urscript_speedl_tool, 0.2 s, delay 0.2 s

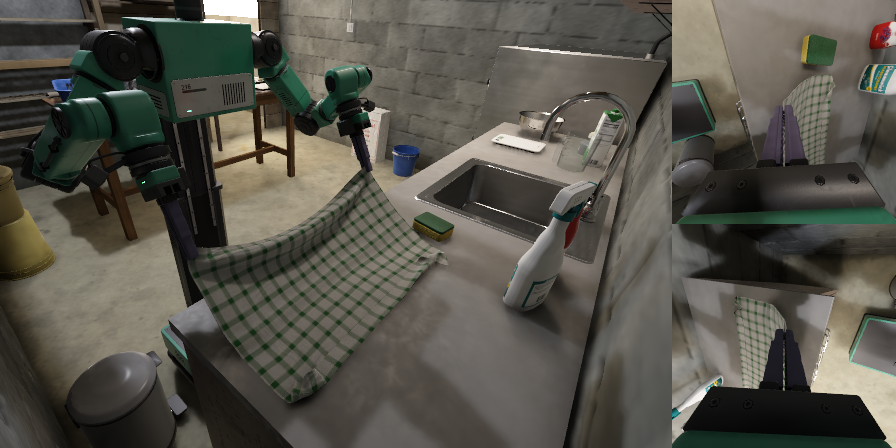R -225 349 451, 35 89 -30, -68 46 57, 2. L 102 348 848, 36 88 -29, 68 -47 -56, 2. Camera 1411, 3 53 85, 100 -5 0

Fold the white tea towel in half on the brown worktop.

speedl(in_tool([0.012, -0.067, -0.209, -0.29, 0.02, 0.00]), a=5) # right
rq_move(254) # right
speedl(in_tool([-0.002, 0.071, -0.210, 0.33, 0.00, -0.03]), a=5) # left
rq_move(254) # left
